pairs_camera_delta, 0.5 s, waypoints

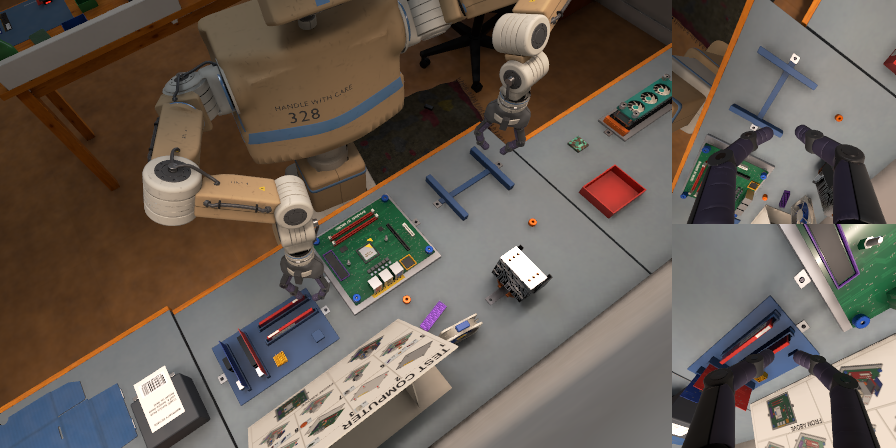R -67 164 1025, 5 67 74, 99 8 -14, 21, tips 0 -19 146, 0 19 146. L 377 -182 1053, 8 47 88, 92 30 -24, 24, tips 0 21 146, 0 -20 146. Base. Camera 1866, -8 -47 -88

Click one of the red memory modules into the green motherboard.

R: position x=-36 y=+37 z=-6 rotation rx=-0.7 ry=+14.4 rz=+31.9 grip=+1 thumb thumb_x=+0 thumb_y=+0 thumb_z=+0 index index_x=+0 index_y=+1 index_z=+0 | L: position x=+0 y=+0 z=+0 index index_x=+0 index_y=+1 index_z=+0 | base forward=+0 left=+0 turn_left=+0.0
